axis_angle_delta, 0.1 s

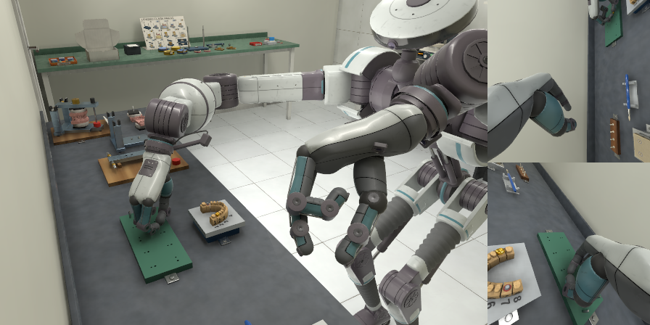R 883 -42 17, 0 -1 -100, 77 63 0, 0, tips 24 45 133, 27 69 136, 9 55 82. L 807 422 263, 54 46 -70, -71 70 -8, 10, tips 21 -36 153, 23 -80 155, 9 -55 93. Base. Camera 1046 670 527, -43 -79 -44, -88 48 0

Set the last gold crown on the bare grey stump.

right position: 0.0 0.0 1.0; thumb: 0.0 0.3 -0.1; index: 0.0 -0.2 -0.1; middle: 0.0 0.0 0.1
left gripper: 1.0; thumb: 0.0 0.0 0.0; index: 0.0 0.0 0.0; middle: 0.0 0.0 0.0
base: 0.0 0.0 0.0
